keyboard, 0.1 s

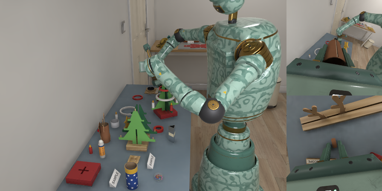R 121 719 1683, 38 92 1, 1 1 -100, 24. L 16 365 1181, -8 30 95, 100 -1 9, 45. Base. Camera 1484, -2 40 92, 100 4 0

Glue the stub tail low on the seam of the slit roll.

R> r6 j1 L> x3
